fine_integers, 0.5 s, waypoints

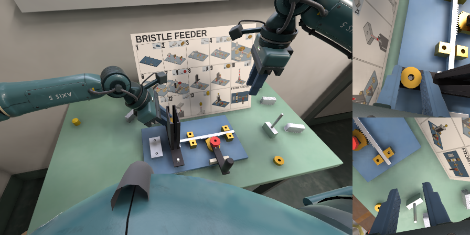R 400 -301 982, 0 0 -100, 94 -34 0, 32. L 422 -58 864, -2 -58 -82, -100 4 0, 27. Base. Head -12 50. Camera 105 -16 1257, 63 -13 -77, -21 -98 0
39982,-30067,98152,-25745,-17979,43,3229,42230,-5824,86385,18296,-19018,5862,2677,0,0,0,-2105,8714

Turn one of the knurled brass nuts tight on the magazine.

39998,-30054,98148,-25744,-17982,43,3229,42411,-5835,86290,10699,-23372,3465,0,-6,-5,-3,-2104,8711
